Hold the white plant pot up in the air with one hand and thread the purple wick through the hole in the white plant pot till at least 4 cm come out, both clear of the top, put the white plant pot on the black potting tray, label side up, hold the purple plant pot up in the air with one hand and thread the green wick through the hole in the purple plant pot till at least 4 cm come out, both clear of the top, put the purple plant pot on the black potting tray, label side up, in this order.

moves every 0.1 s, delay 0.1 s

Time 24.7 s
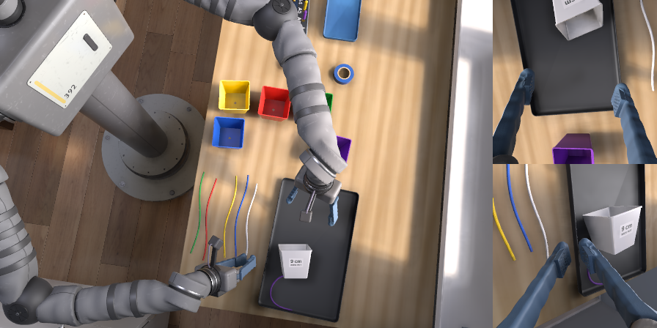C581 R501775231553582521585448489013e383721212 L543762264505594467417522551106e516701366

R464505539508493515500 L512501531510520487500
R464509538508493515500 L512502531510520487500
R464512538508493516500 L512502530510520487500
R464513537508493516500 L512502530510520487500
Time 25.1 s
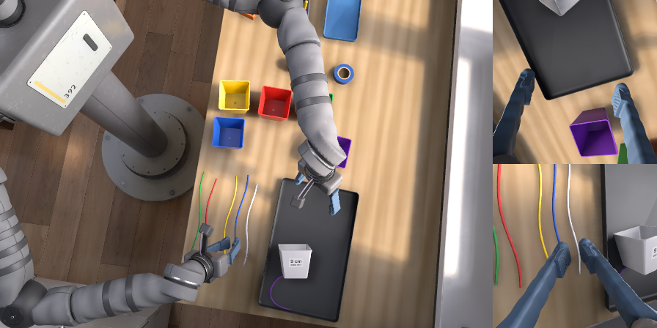C581 R490776243538587530592463492013e382718211 L547762274513596475433527569106e519696371

R464514537508493516500 L512502530510520487500e505492518
R465514537508493515500 L512502530510520487500
R464515537508493515500 L512503530510520487500
R465515536508493515500 L512502530510520487500
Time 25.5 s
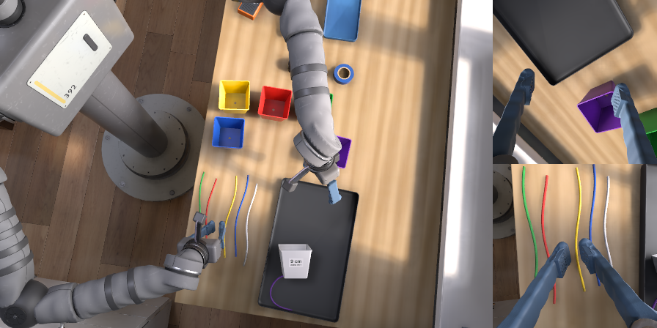C581 R479780254521589540598479496013e383718211 L551762283522596481454527584106e520694377

R465515535507493515500 L512502530510520487500
R470512531506494513500 L512503529510519487500
R475510525505495511500 L512504528510519487500
R484506516 L511505526510520487500
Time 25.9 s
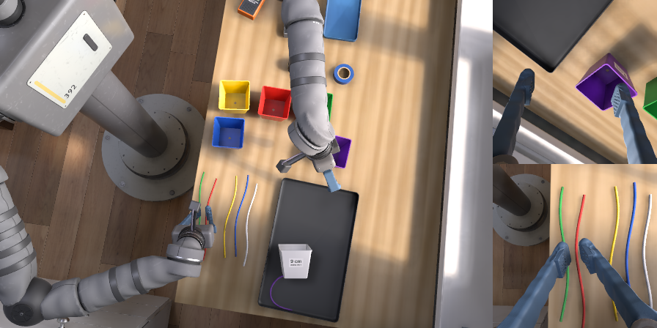C581 R468785265505588547600494502013e384720212 L554763292531594485477523595106e522691384

R491503509502498504500 L510506525510520487500
L510508524510520487500
L509509522510520486500
R500500500 L509511520509519487500
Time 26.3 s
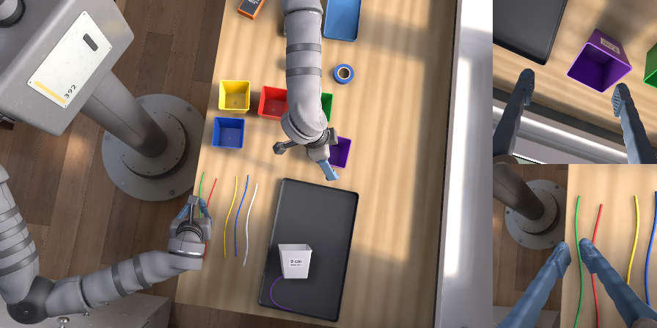C581 R464786269498587550600500505013e385721213 L558765300542590487500514599106e522688390

L507512518509518487500
L506511514507515490500
L504508510506512492500
L502505505
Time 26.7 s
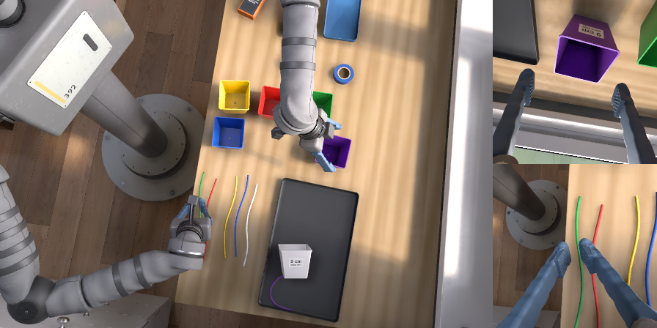C581 R464786269498587550600500505013e386721213 L560768306551585486520504598106e522688394

hold
L501501501
hold
hold
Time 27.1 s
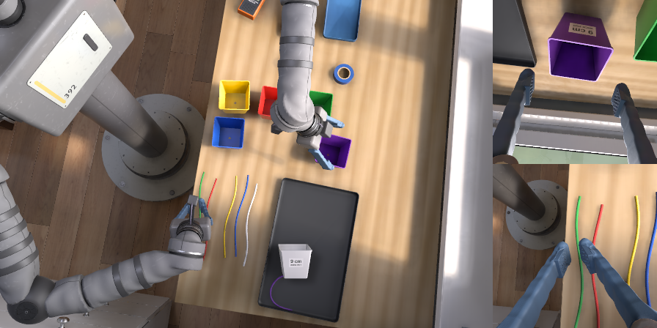C581 R464786269498587550600500505013e386721213 L561769307554583486527500596106e522688395

hold
L499500498500502501500
L499500496499505502500
L497499491499511504500
L496499487498516506500
L494499483498520507500
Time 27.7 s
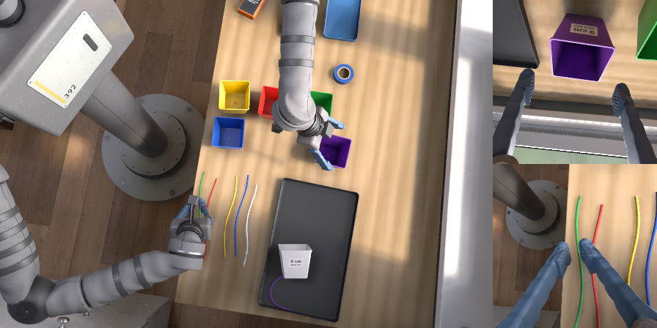C581 R464786269498587550600500505013e386721213 L560769306551584483531500595106e522688396

L493498482498522508500
L493498481497522508500
L494498482497522508500
L495498485497518506500
